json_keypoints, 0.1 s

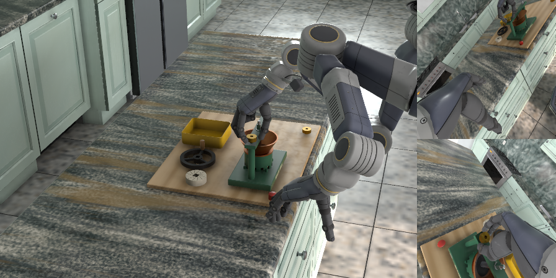R 507 -150 1044, -1 0 -100, 93 36 -1, 28, tips 18 26 124, 24 70 125, 5 69 124, -9 40 61, -21 39 55. L 368 290 1084, 0 0 -100, -82 57 0, 96, tips 15 12 123, 21 -105 124, 4 -106 125, -13 -107 122, -28 -104 102. Base. Camera 384 1392 1865, 14 -87 -47, -99 -14 -3
{"right": {"points": [508.3, -150.3, 1163.9, 485.2, -158.9, 1044.0, 529.8, -141.5, 1043.7], "thumb": [18.1, 26.4, 124.0], "index": [23.8, 69.8, 125.4], "middle": [4.9, 68.7, 124.4], "ring": [-9.3, 39.7, 60.6], "little": [-21.2, 39.4, 55.2]}, "left": {"points": [367.9, 289.8, 1204.5, 320.2, 323.6, 1084.7, 415.3, 257.1, 1084.3], "thumb": [15.1, 12.3, 123.0], "index": [21.1, -105.3, 124.3], "middle": [4.0, -106.4, 125.0], "ring": [-12.5, -106.9, 121.6], "little": [-28.1, -104.4, 102.2]}, "base": [0.0, 0.0, 0.000]}

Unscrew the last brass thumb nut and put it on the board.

{"right": {"points": [508.8, -149.8, 1163.2, 487.1, -147.2, 1043.3, 528.9, -151.4, 1043.0], "thumb": [15.1, 30.5, 124.0], "index": [23.8, 64.6, 125.5], "middle": [6.0, 70.2, 125.4], "ring": [-10.3, 39.7, 65.6], "little": [-21.2, 39.4, 59.2]}, "left": {"points": [369.0, 289.9, 1203.9, 321.4, 323.7, 1084.1, 416.4, 257.1, 1083.7], "thumb": [15.1, 12.0, 123.1], "index": [21.1, -105.7, 124.2]}, "base": [0.2, -0.1, 0.000]}
